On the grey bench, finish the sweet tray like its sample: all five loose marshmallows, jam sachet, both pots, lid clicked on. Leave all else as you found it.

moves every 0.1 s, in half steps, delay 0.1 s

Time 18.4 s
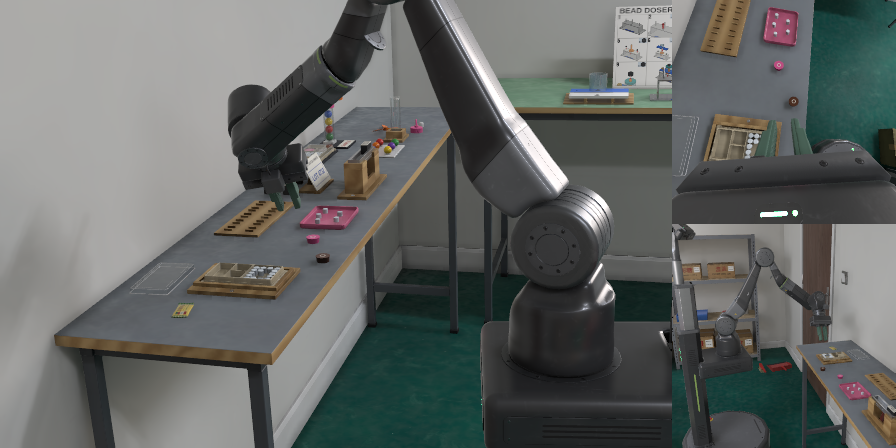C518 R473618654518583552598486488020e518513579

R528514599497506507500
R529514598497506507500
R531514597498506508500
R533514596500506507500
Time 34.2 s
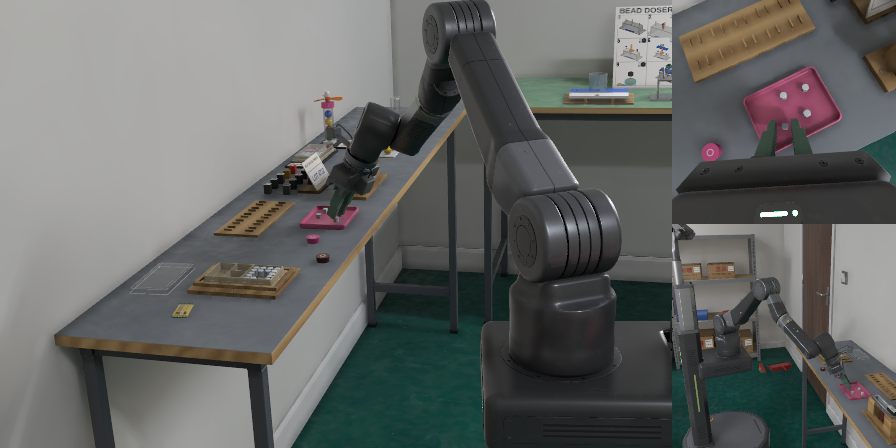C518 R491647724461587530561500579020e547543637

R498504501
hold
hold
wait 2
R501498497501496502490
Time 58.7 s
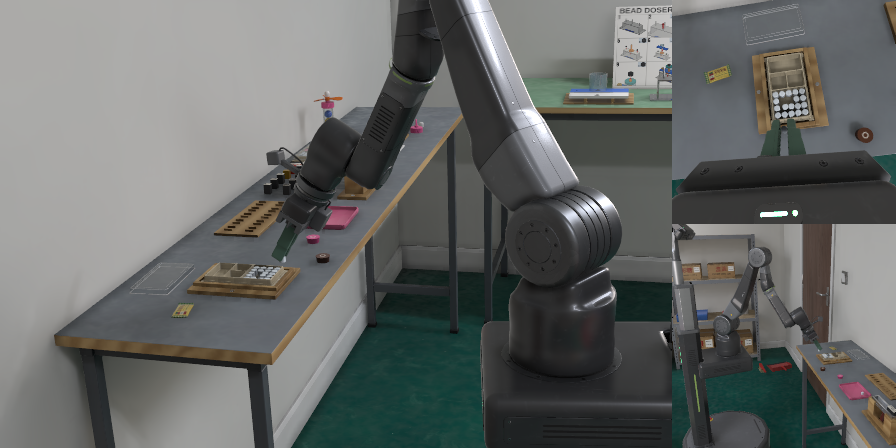C518 R466637636452586517534500594009e532511592

hold
hold
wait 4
R486502504
R469506508
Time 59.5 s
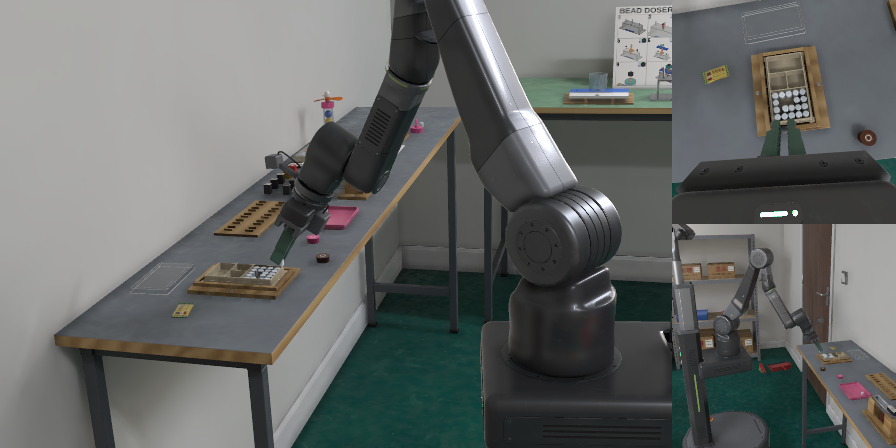C518 R466638637452586517534501594009e531512593

R460510512
R458510513
R463508513
R472508509
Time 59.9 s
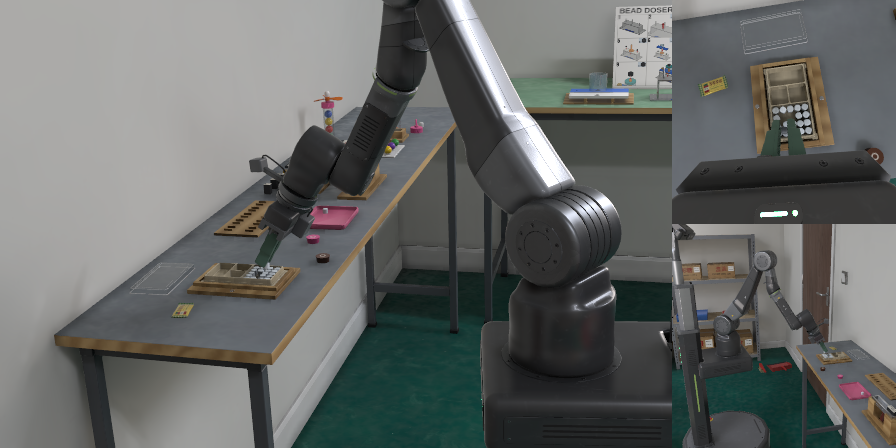C518 R458640640452586517534500594009e526516597

R485508503
R496510498
R502510499
R503510498
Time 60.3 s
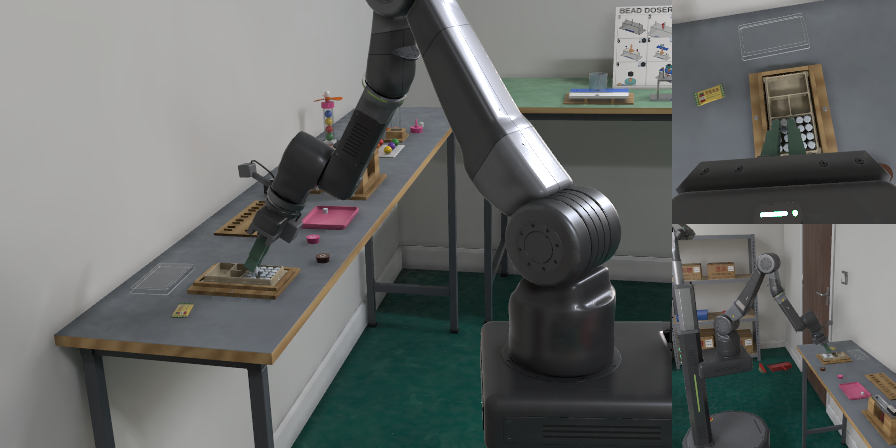C518 R453643641452586517534501594009e523518598

R502506496
hold
R502498499
hold
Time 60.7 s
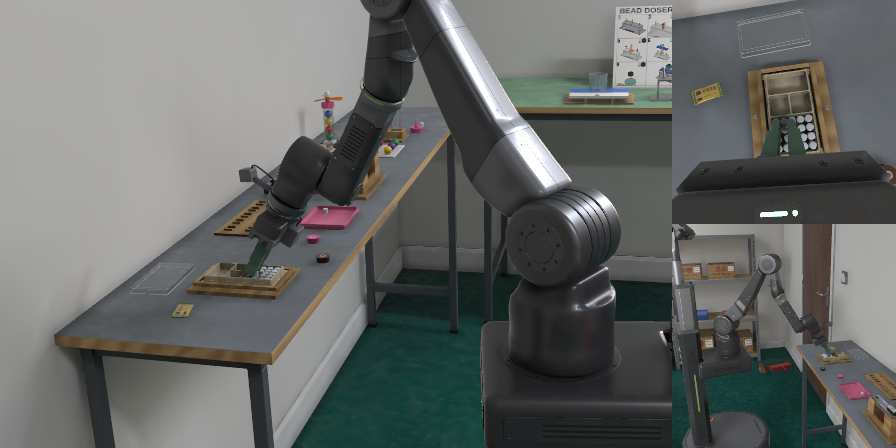C518 R454644641452586517534501594009e522519599

hold
hold
R501498497502500499505
hold
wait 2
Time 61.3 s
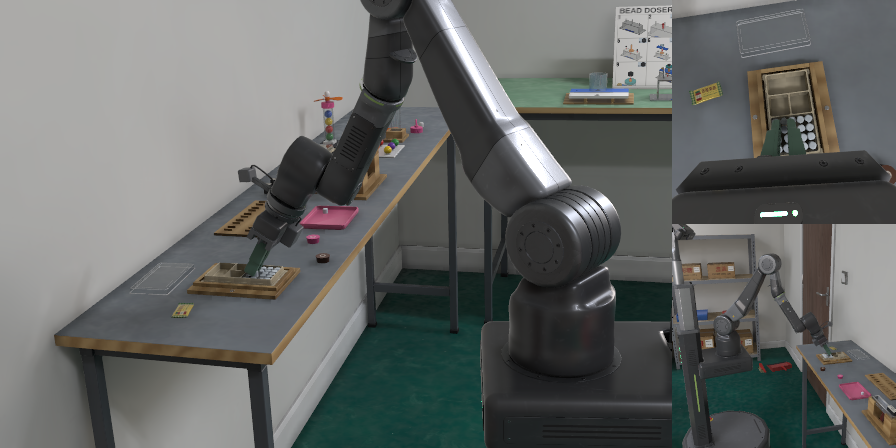C518 R454644641453586517534500594014e522519599

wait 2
R502492499
R502478499
R507468507501504502500
R514464522505510504500
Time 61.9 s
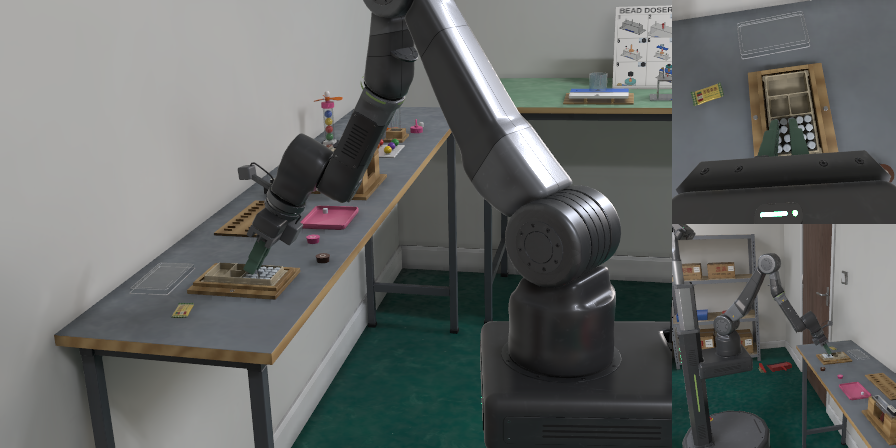C518 R454643641453586517534500594014e524518598

R524468539508520504500
R533476557508528504500
R537482569509534503500
R539486573511536502500
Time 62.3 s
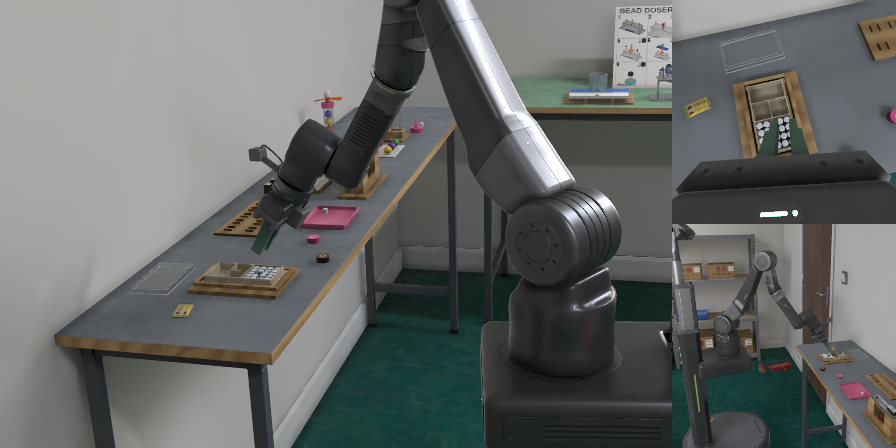C518 R458636650453584528547497588014e528515597

R538488568511534502500e498502504
R533490560510528501500e489504498
R528492549508524497500e486506497
R531492554508528497500e491506504
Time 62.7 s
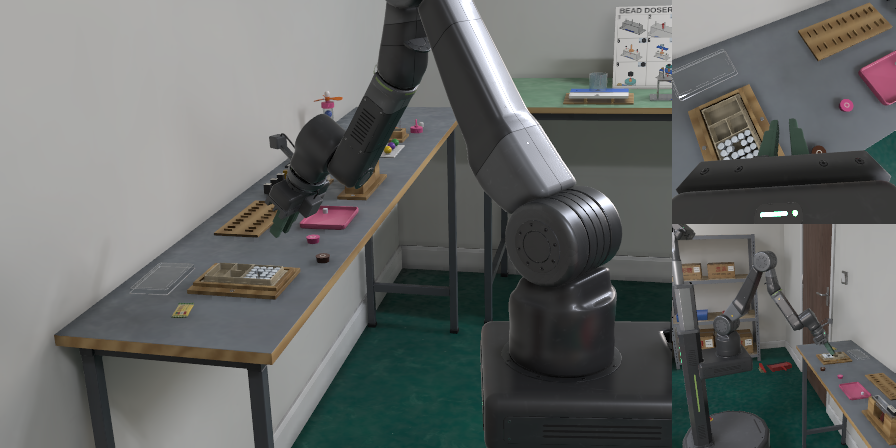C518 R466634665461581544567492574014e528516598

R536492565508532497500
R539492573506536498500
R542494573506536498500
R543496575506536498500
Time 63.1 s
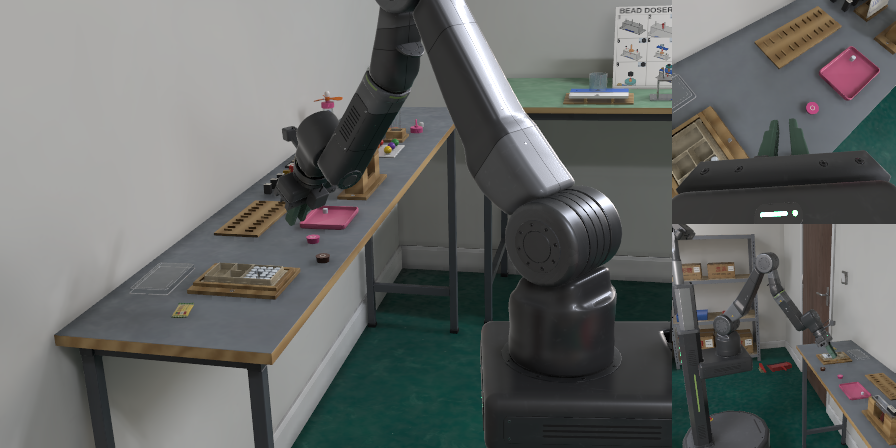C518 R474633679474579555582488556014e526518600

R543496575503538498500
R540498574502538499500
R539500573500538500500
R542500573499538503500
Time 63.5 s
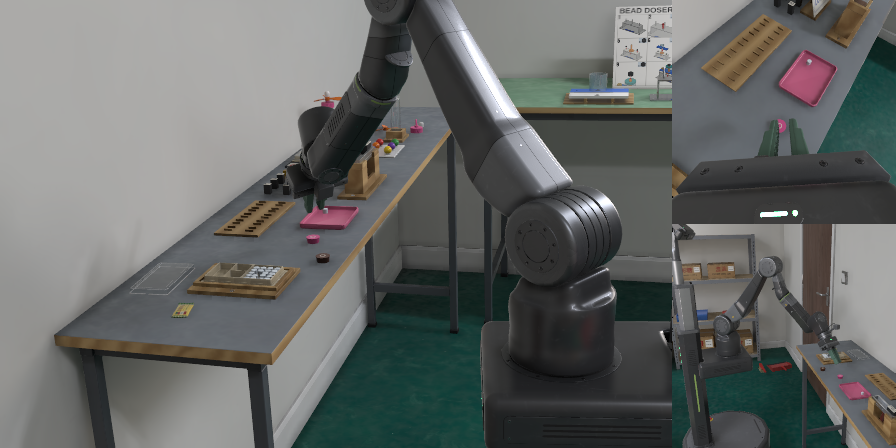C518 R483633696491578562594486531014e524523606

R540502572498536504500
R539504570496536505500
R539506570494536506500
R541508569494534509500
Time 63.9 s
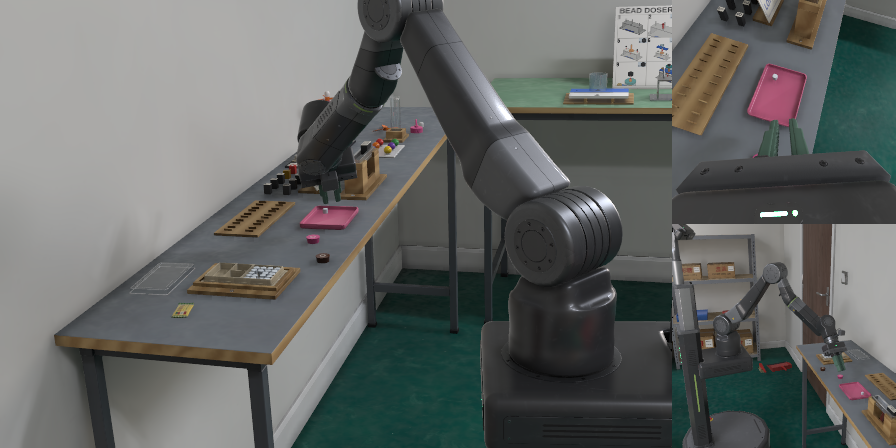C518 R491634712506579560599489504014e522530614

R541508569492532513500
R537512562492530513500
R530516552491524511500
R520520537494516509500
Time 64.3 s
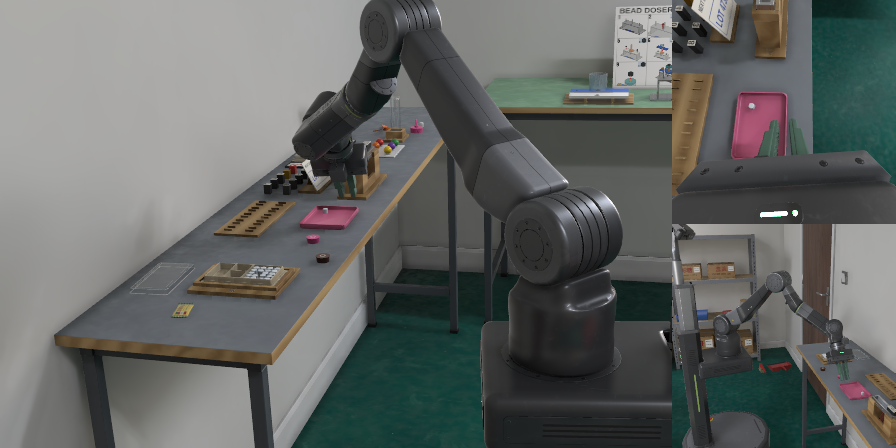C518 R500636728513584552598497480014e523540624

R513520523498508504500
R506514508
R501504502
R502500499
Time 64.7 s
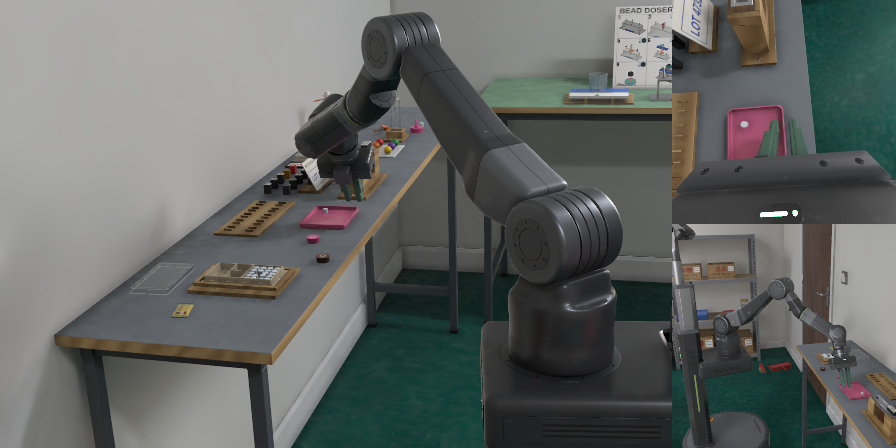C518 R502641734514586548596500472014e523547629

hold
hold
hold
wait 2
R492492498500494500506
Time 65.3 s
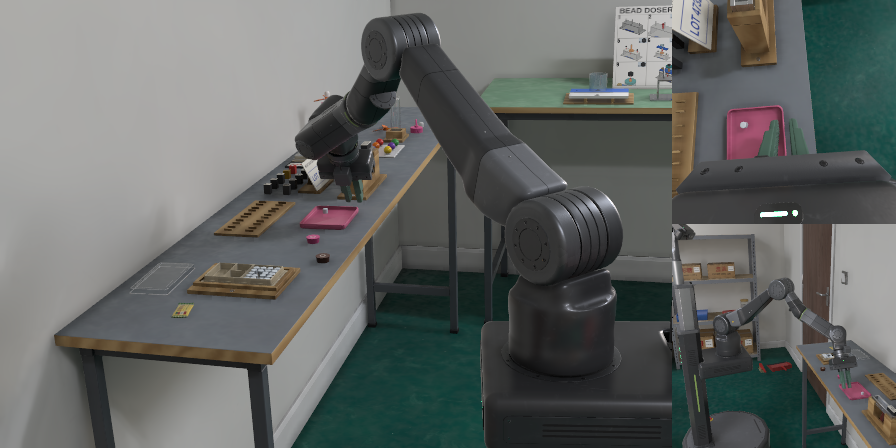C518 R503641734514586549596500472014e523547630

R478488500500486500500
R465484502501478502500
R456482503501474502500
R450484504501472502500
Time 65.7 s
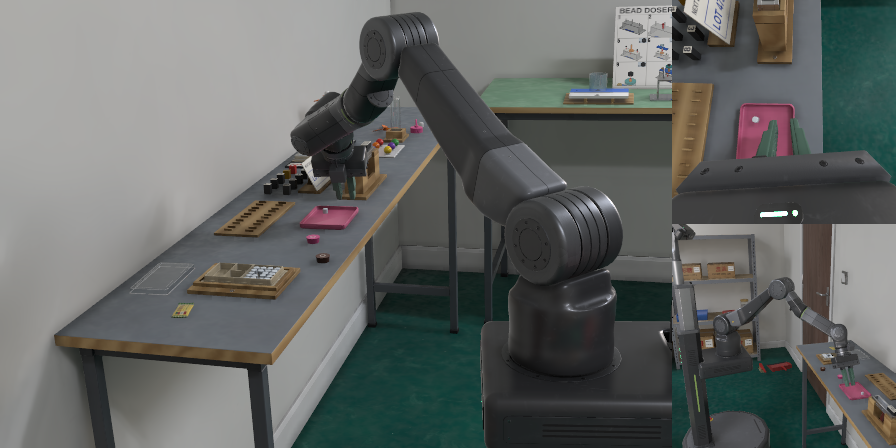C518 R497639734508586550599500484020e522546629

R451490506500470500500
R462500508502474499500
R475508509502482499500
R488514511501490502500
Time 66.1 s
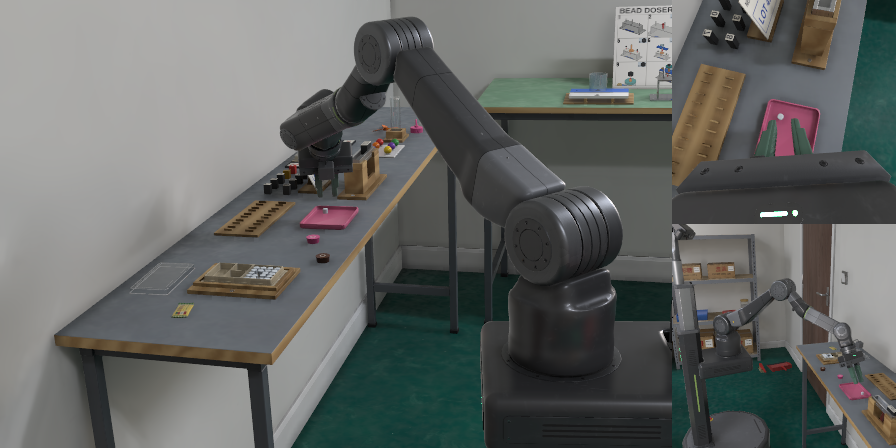C518 R487639736498586551600500504020e520548629

R497514509
R502510503
hold
hold
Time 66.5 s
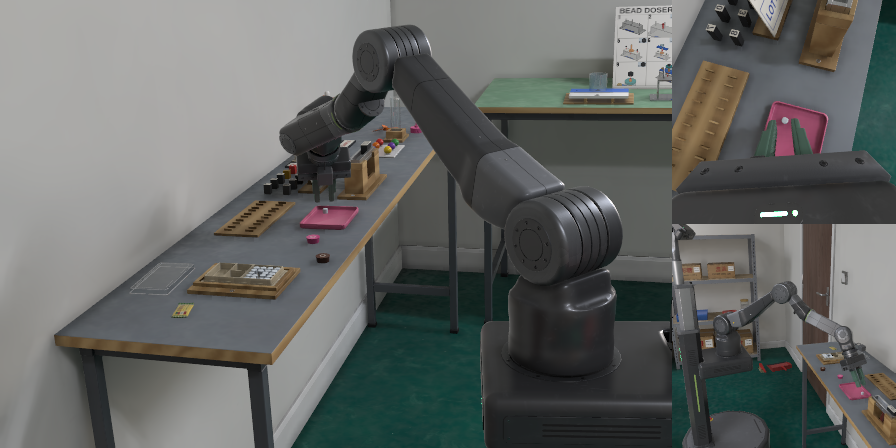C518 R486641738496586551600500507020e519551630

R502496499
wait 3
R502508503
R502518511
R502522513
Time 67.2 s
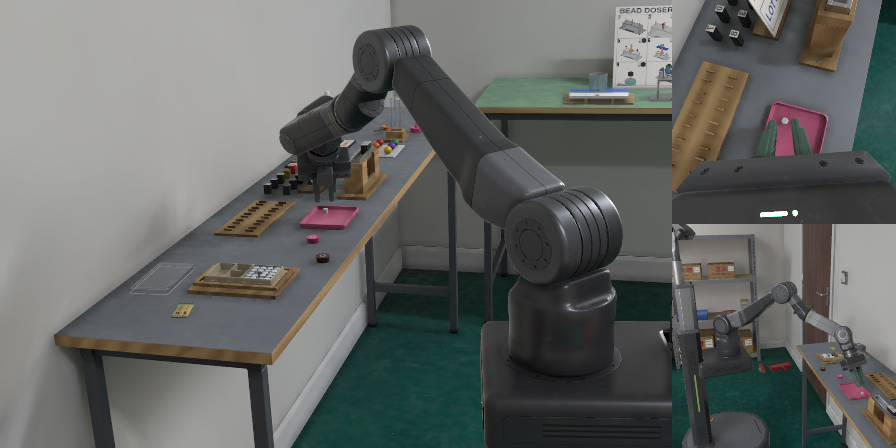C518 R486643739496586551600500507020e519554632

R501520512
R501514509
R502510506
R501504502
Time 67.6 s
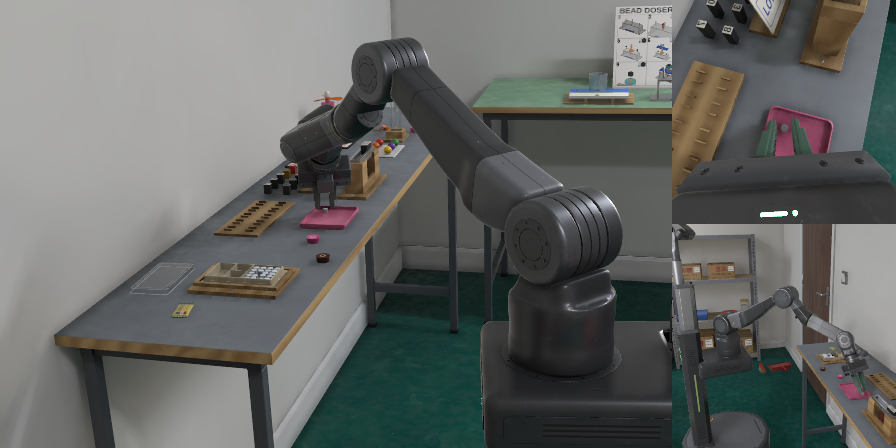C518 R486647741496586551600500507020e519557634

hold
hold
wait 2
R502498499500498500490
R502498499500496500500
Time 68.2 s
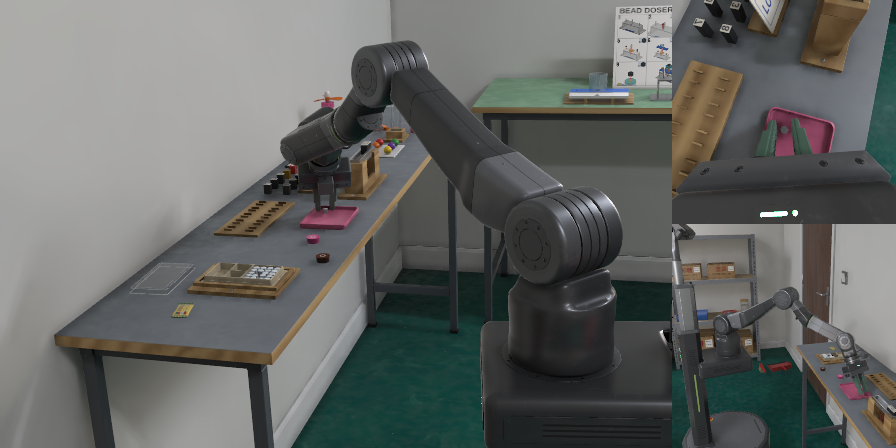C518 R486648742496586551600500507020e519558634

R501496497500496500500
R501496497
hold
R502498499500500500497
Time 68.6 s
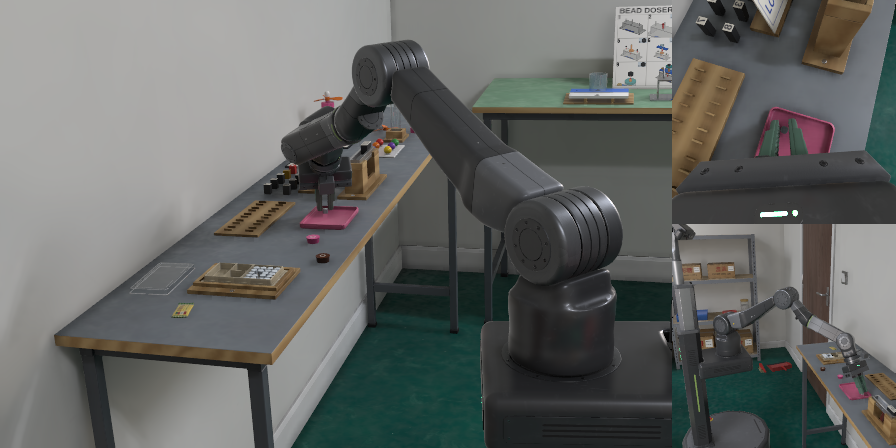C518 R486648742495586551600500509010e519558634

hold
R501498497500500500505
hold
hold
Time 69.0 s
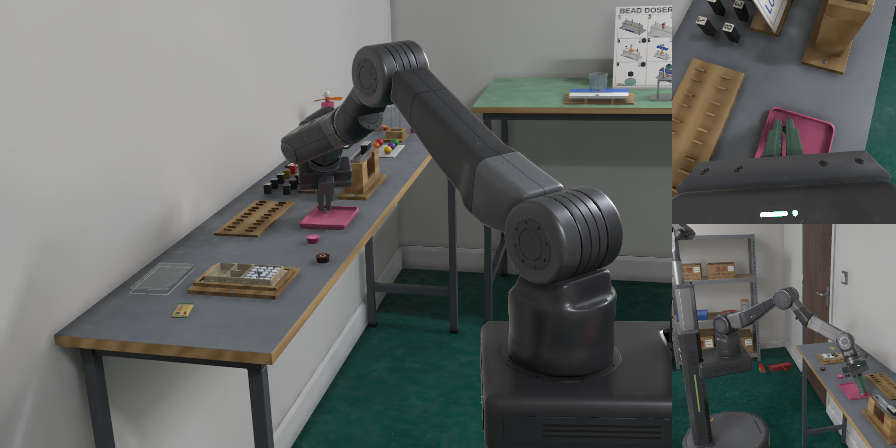C518 R486648742495586551600500509005e519558634

hold
hold
R502498499500502500500
R502498499500504500500
hold
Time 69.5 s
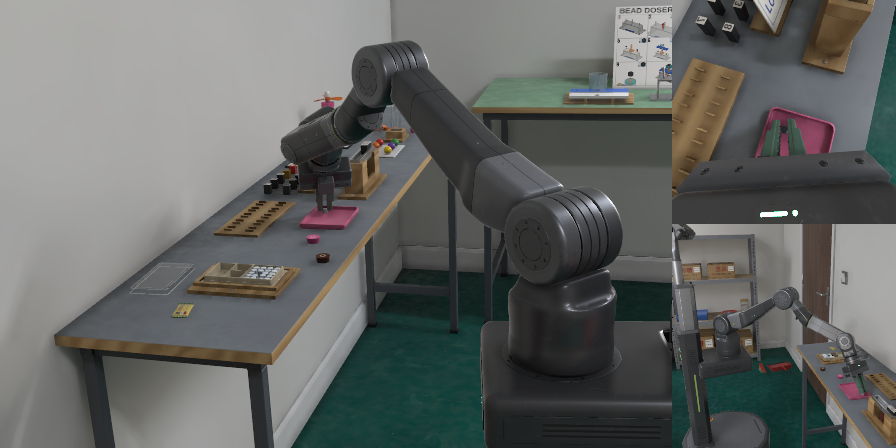C518 R486648742496586551600500509010e519558634

hold
hold
R502484496
R501470494
R498460479502500499500
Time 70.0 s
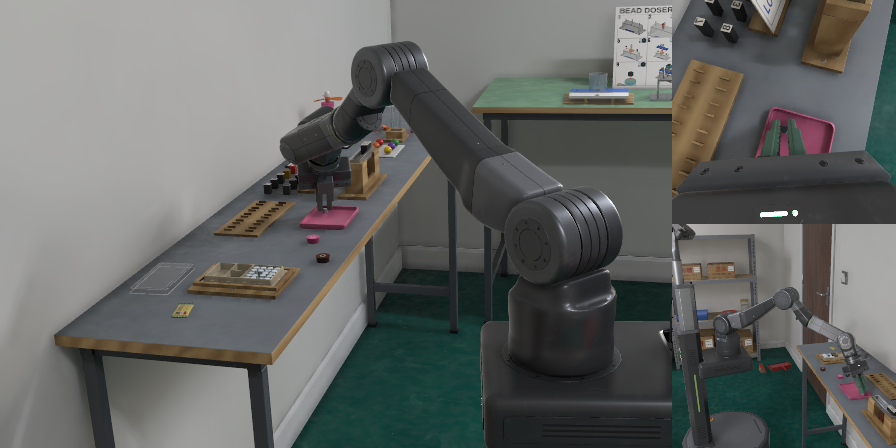C518 R486647742496586551600500508010e519558634

R495460460502500496500
R488464431503498493500
R483472410503496493500
R479476401501494494500
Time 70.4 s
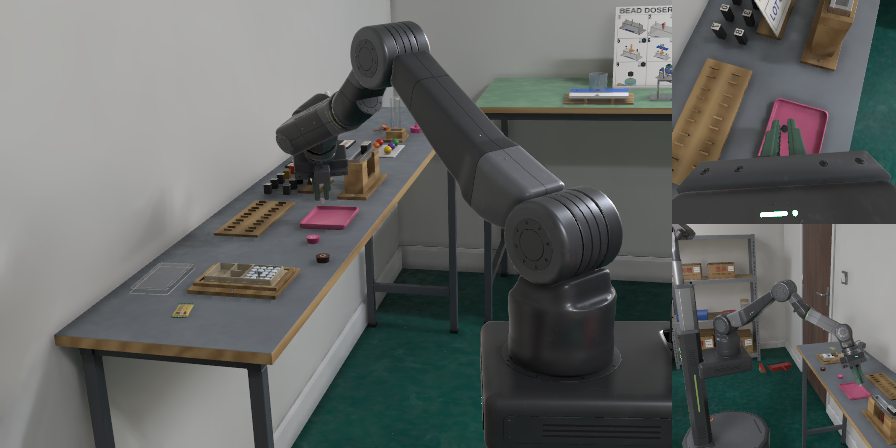C518 R484639734498585552600497508010e518548627

R481480400501494494500
R483482398501494494500
R482484397502492496500
R480486398503490498500
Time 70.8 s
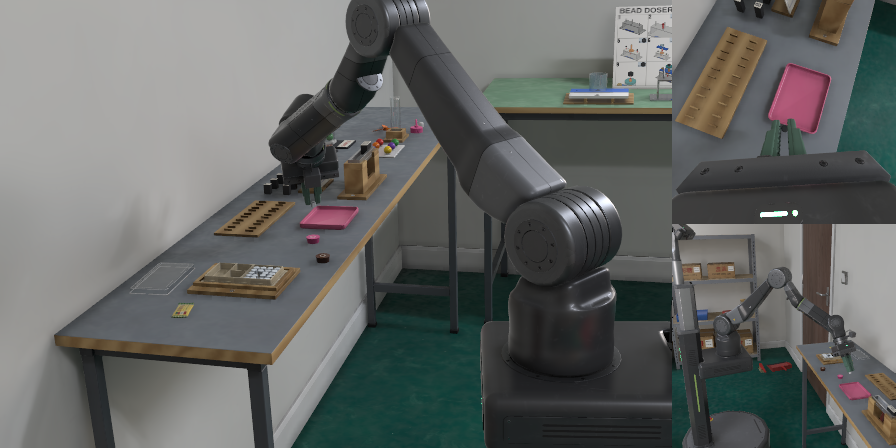C518 R480635712499585553599493513010e517534614

R480488398502488499500
R480488398500486500500
R483490398500486500500
R482494397500486500500
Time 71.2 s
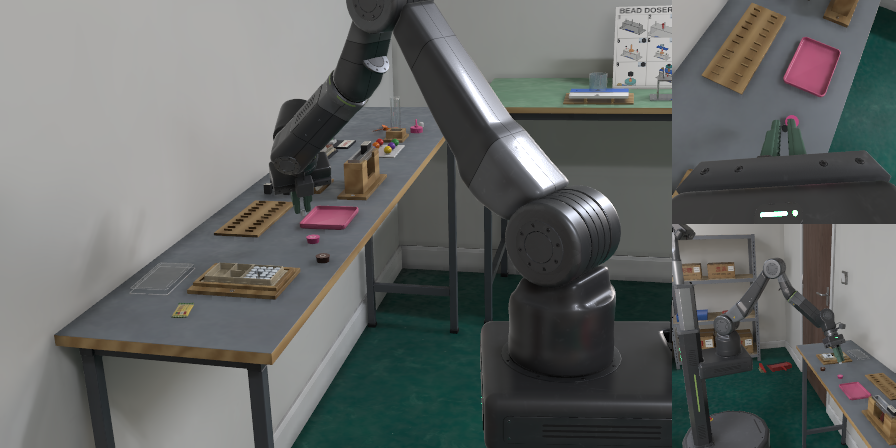C518 R475632689495584555597491521010e518523601

R480496398499486503500
R480498398499484503500
R482500397498484504500
R481502395496484505500
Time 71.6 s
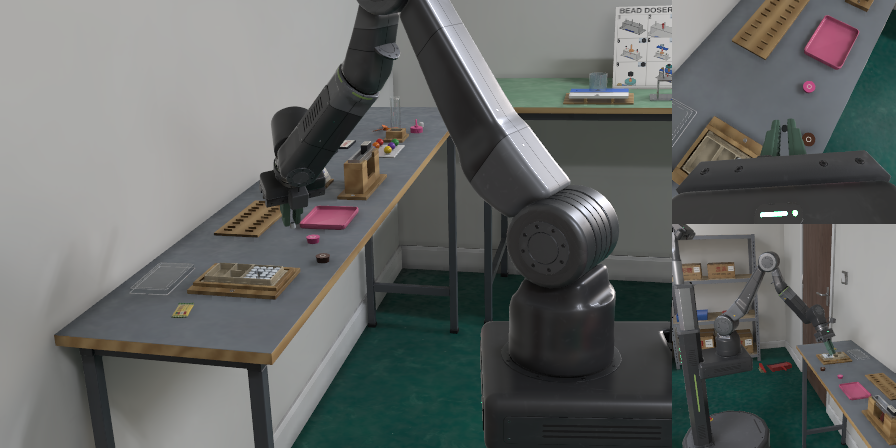C518 R471631667489583554594492532010e520516590

R482504397496482505500
R481506400493482504500
R482510404493484504500
R482514423493486504500
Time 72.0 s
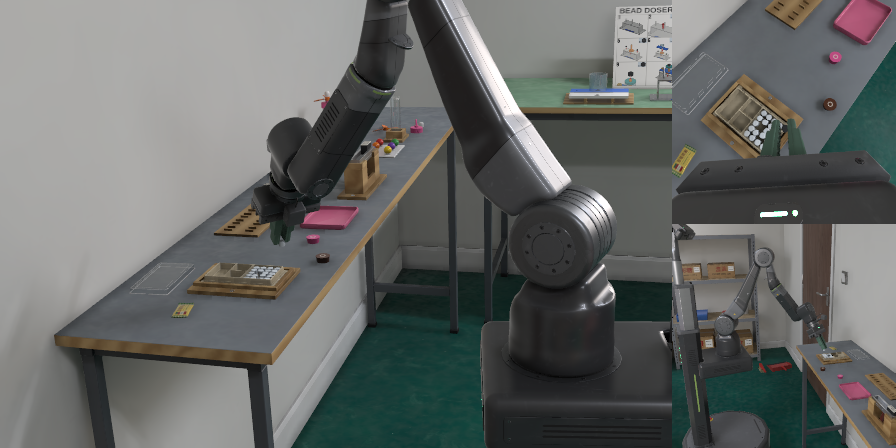C518 R466632645479584549590496544010e522511581

R485518445494490502500
R489520476496494501500
R494520499
R497512507
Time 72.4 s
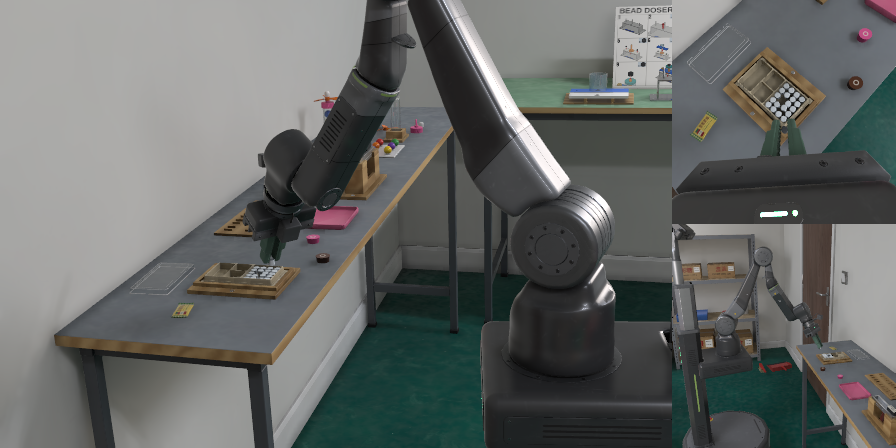C518 R462636633474586545586499551010e520511578

hold
R502498499
hold
hold
hold
